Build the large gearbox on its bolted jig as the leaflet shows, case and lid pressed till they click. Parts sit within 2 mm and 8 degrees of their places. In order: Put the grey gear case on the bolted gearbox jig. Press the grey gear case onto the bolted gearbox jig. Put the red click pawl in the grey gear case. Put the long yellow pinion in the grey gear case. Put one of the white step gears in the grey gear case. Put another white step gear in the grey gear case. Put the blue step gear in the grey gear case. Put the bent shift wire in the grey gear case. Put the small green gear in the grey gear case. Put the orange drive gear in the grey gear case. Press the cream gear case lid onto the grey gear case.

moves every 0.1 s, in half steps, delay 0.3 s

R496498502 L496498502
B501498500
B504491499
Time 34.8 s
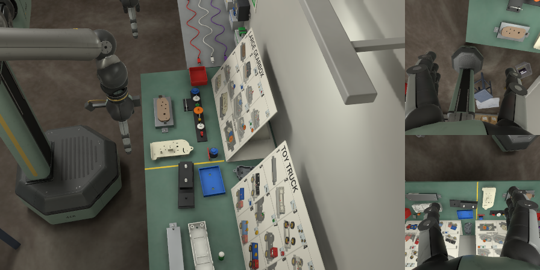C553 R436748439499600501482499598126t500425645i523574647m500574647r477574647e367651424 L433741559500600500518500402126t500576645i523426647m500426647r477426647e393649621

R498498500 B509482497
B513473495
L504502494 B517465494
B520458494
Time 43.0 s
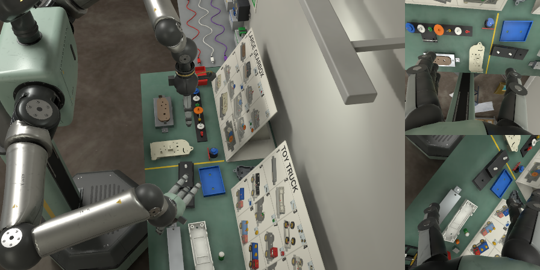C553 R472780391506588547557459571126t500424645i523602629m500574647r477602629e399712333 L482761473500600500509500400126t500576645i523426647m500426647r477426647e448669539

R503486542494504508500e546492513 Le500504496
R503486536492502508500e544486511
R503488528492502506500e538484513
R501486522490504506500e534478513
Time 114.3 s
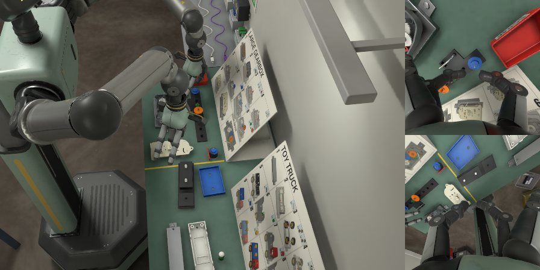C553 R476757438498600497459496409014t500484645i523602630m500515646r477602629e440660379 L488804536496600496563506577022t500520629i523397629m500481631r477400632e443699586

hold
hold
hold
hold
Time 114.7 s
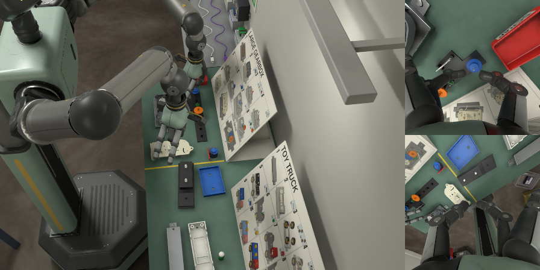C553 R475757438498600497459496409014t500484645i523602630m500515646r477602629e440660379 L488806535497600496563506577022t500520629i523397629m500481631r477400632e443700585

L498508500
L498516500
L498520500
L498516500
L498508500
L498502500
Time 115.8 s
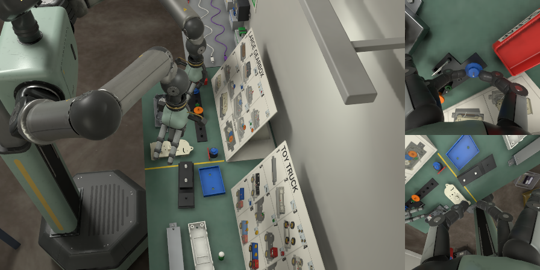C553 R475757438498600497459496409014t500484645i523602630m500515646r477602629e440660379 L488810535497600496563505577021t500520629i523397629m500481631r477400632e444702585

Lt500502500m500505500
Lt500501500m500501500
Lt500499499i500503502m500503498r500498498
Li500506505m500502498r500501500
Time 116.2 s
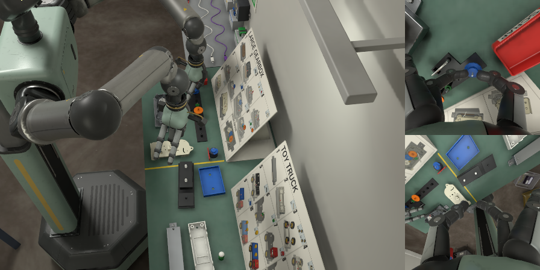C553 R475757438498600497459496409014t500484645i523602630m500515646r477602629e440660379 L488810536497600496563506577013t500517629i523397629m500486631r477401632e444702585

Lt500497499i500506505m500503499r500501501
hold
Li500505504r500499499
Li500505504
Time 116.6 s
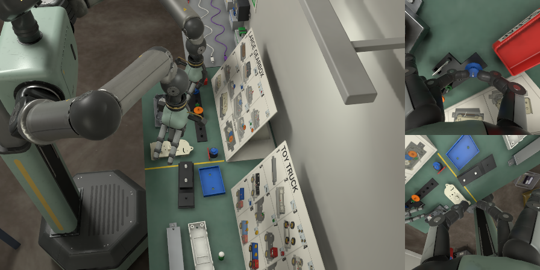C553 R475757438498600497459496409014t500484645i523602630m500515646r477602629e440660379 L488810535497600496563506577012t500517629i523402633m500487630r477404635e444702585

Lr500501500
R498498500500498500500 L498498500i500503502r500502502
R498500502500490500500 L498494500i500501500r500504503
R498502506500482498500 L498486500
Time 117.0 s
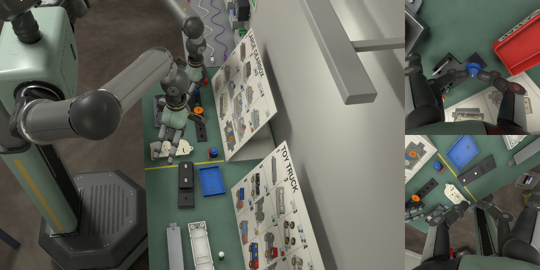C553 R475757438498600497459496409014t500484645i523602630m500515646r477602629e440660379 L488810535497600496563506577012t500517629i523407637m500487630r477404635e444702585

R500504510500466498500 L498482500t500497499i500501500r500502501
R500506514500448500500 L498478500
R503508518500436500500 L498474500r500501501
R503508520500432500500 L498468500m500503498r500502501
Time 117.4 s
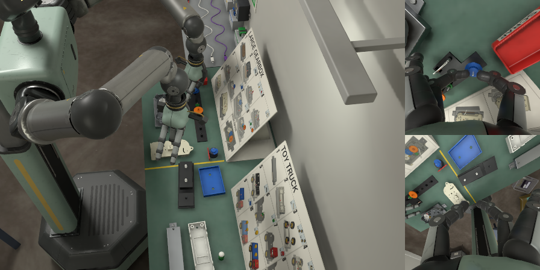C553 R476758439499600496473496404014t500484645i523602630m500515646r477602629e441660380 L488808535497600496563506577011t500516629i523409638m500487631r477408637e444701585

R503510520500428500500e509490526 L496450496i500499500
R501510522500428500500e509494524 L488436490
R501508520500430498500e518512511 L461446471500502500500
R503508518500432498500e518516509 L437468452
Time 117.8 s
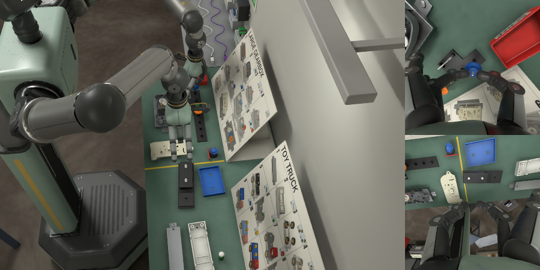C553 R477760443500600497523497403014t500484645i523602630m500515646r477602629e442658384 L488801535497600496563505577011t500516629i523410638m500487631r477410638e442697586

R503508518500434500500 L424486438500504500500
R502508516500442500500 L420496436e511496480
R500506512500458500500 L420500438500504502500e515494476
R498504506500474500500 L424500440500506502500
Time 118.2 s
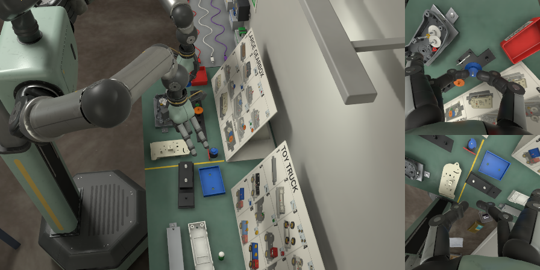C553 R477763447502600497568497427014t500484645i523602630m500515646r477602629e445660387 L477793526497600496565505576011t500516629i523409638m500487631r477410638e441693587

L437512452
R498498500 L457522467
L478526485
L492524494
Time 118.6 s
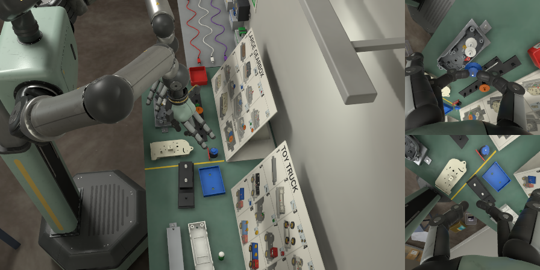C553 R478764449502600498583497444014t500484645i523602630m500515646r477602629e446659389 L461794514496600496567505574011t500516629i523409638m500487631r477410638e445693581

L498514500
hold
hold
hold
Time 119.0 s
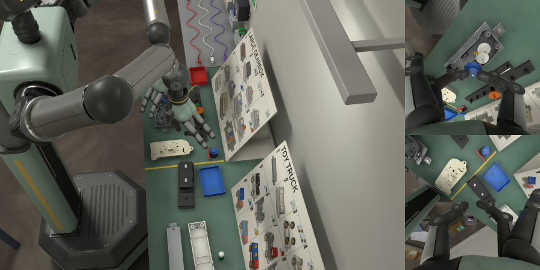C553 R478764449502600498583497444014t500484645i523602630m500515646r477602629e446659389 L458799512496600496567506574011t500516629i523409638m500487631r477410638e446696580

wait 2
L498498500500500498500
hold
L498498500
hold
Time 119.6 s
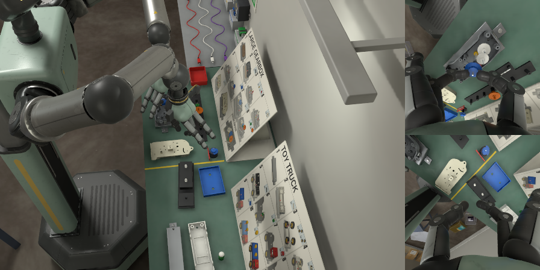C553 R478764449502600498583497444014t500484645i523602630m500515646r477602629e446659389 L458799512496600496567506574011t500516629i523409638m500487631r477410638e446696580

hold
L500504500498500500500
L500510500
L500510502
L500506500498502500500
L498504498
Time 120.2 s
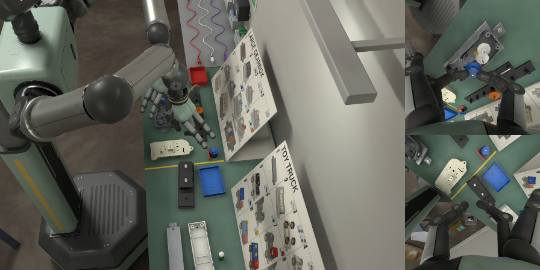C553 R478764449502600498583497444014t500484645i523602630m500515646r477602629e446659389 L459800512496600495567506574011t500516629i523409638m500487631r477410638e446697581

L498504498
hold
L498502500
hold
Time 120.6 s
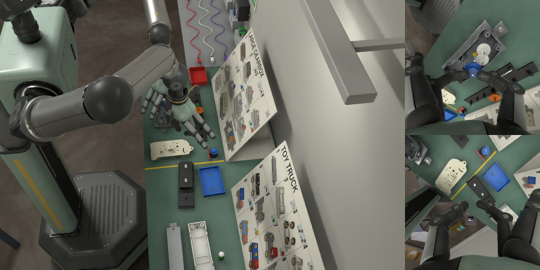C553 R478764449502600498583497444014t500484645i523602630m500515646r477602629e446659389 L459801512496600494567507574011t500516629i523409638m500487631r477410638e446698581

L498500500
hold
hold
hold
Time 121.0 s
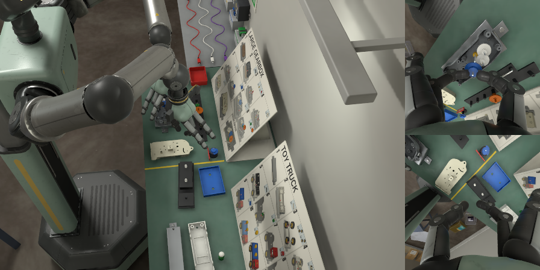C553 R478764449502600498583497444014t500484645i523602630m500515646r477602629e446659389 L459802512496600494567507574011t500516629i523409638m500487631r477410638e446698581

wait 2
L498504500
L498510500
L498512500
L498510500t500498499m500502499
L498506500t500499500m500501500
Lt500501500m500499500
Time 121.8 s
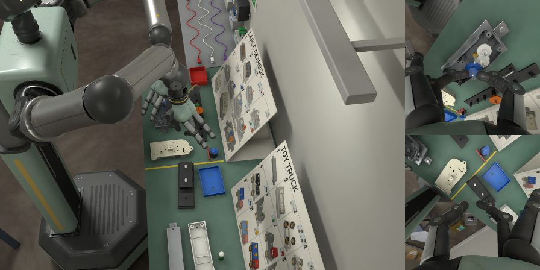C553 R478764449502600498583497444014t500484645i523602630m500515646r477602629e446659389 L459804512496600494567507574011t500516629i523409638m500487631r477410638e447700581

hold
Lt500502500m500498500
Lt500504500i500495497m500496500r500495497
Lt500503500i500492494r500492494
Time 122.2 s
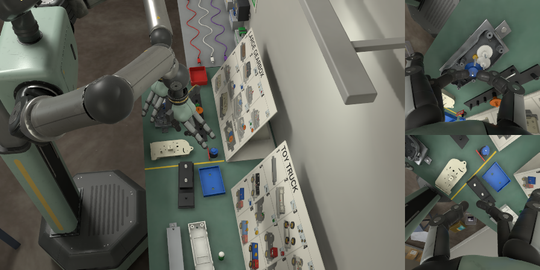C553 R478764449502600498583497444014t500484645i523602630m500515646r477602629e446659389 L459805512496600494567507574012t500516629i523409638m500487631r477410638e447700580

Li500492493r500491493
Lr500493494
Lr500495496
hold
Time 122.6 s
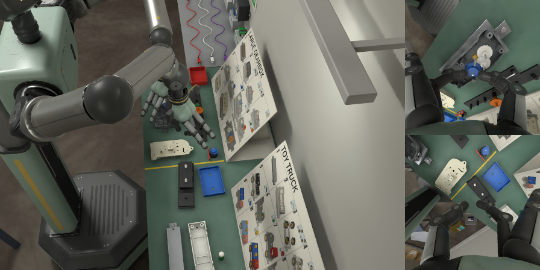C553 R478764449502600498583497444014t500484645i523602630m500515646r477602629e446659389 L459805512496600494567507574019t500519629i523403634m500483631r477403634e447700580

Lr500498499
hold
Lt500499500
hold
hold
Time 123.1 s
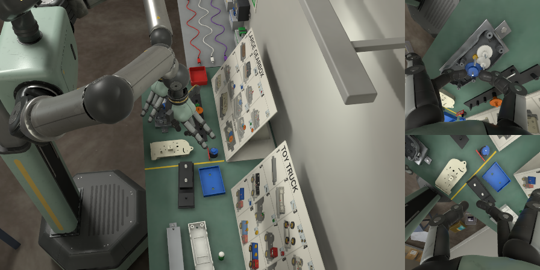C553 R478764449502600498583497444014t500484645i523602630m500515646r477602629e446659389 L459805512496600494567507574019t500520629i523404635m500483631r477397629e447700580

R498504510500496498500 L498486500
R499508526500492498500 L498470504t500498500i500494494m500502500e494478502
R497516548498486496500 L503452520t500499499i500494495m500503499e482464514
R498524568498482496500 L507442540t500498499i500496497m500504498r500503502
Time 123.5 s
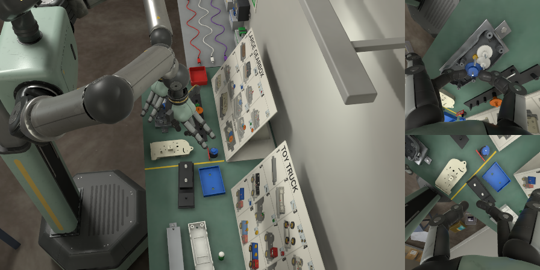C553 R478764450503600498583497445014t500484645i523602630m500515646r477602629e446659389 L459804512496600494567507574019t500519629i523404635m500483631r477398629e447700581

R498530588498478494500 L514446568500502500500t500500499i500495495m500501500r500500499
R499532596498476494500 L519456590502502500500t500499499i500498499m500502499r500501500
R499534598498474494500 L521462597502504500500t500500501i500497498m500499501r500497498
R497536598498474492500 L521462599t500499501r500498499
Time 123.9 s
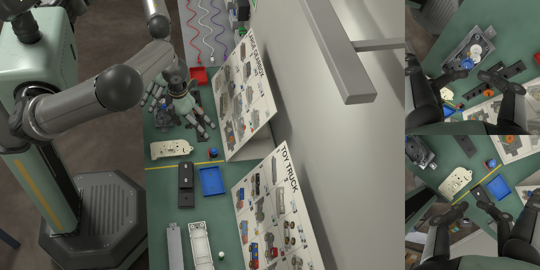C553 R478769464506600497590494456014t500484645i523602630m500515646r477602629e452661403 L461793520496600494568506573014t500518628i523400631m500486630r477400631e440692588

R497536596498474492500 L521462599502502500500e441484548
R499534596500472492500 L521460597504504498500
R499534594500472492500e501524596 L521460595e449480527
R499536592500474492500e495528594 L521462593502502500500e455476521
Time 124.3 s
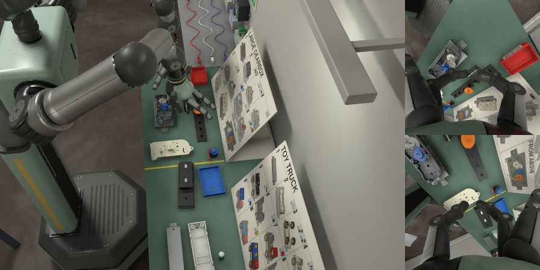C553 R478777485511599496596489474014t500484645i523602630m500515646r477602629e456665425 L466785542496600495569506572014t500517629i523398630m500485631r477397629e426689601

R499536592500474492500e493532590 L519464590502502500500e462482517
R501534592502474494500e488536584 L516468578504502500500
R500540584502476494500e488542578 L512476554504502500500
R500548570502480494500 L507486532502502500500
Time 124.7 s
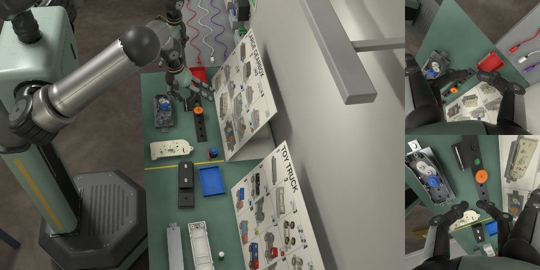C553 R478785506517599498598483495014t500484645i523602630m500515646r477602629e455671446 L470777563497600496571505570014t500517629i523398630m500485631r477397629e415685608

R497556548502486494500 L502492514
R497560524e507556532
R498548508502498498500e514552512
R500530498e512538504
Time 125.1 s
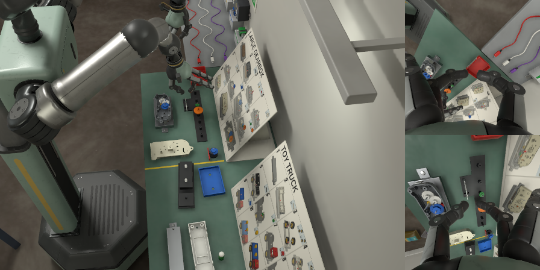C553 R478796523520598501598480509014t500484645i523602630m500515646r477602629e453681460 L473774572497600497572504569014t500517629i523398630m500485631r477397629e412685609

R500514496e506518500
Re502510502
hold
hold
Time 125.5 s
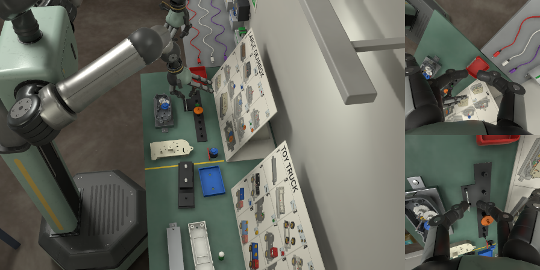C553 R478804524521598502597479510014t500484645i523602630m500515646r477602629e455688462 L473774572497600498572504569014t500517629i523398630m500485631r477397629e412685609

hold
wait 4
R498498494 L498496494
hold
hold
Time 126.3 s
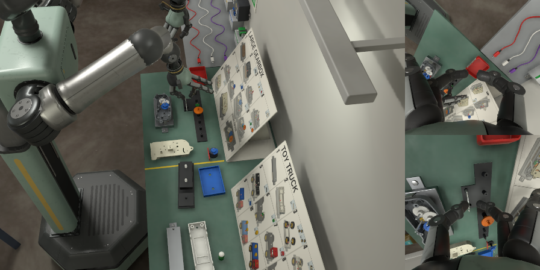C553 R478804524521598502597479510014t500484645i523602630m500515646r477602629e455688462 L473774572497600498572504569014t500517629i523398630m500485631r477397629e412685609

hold
hold
R496504500
R494512500500498502500
R494522498
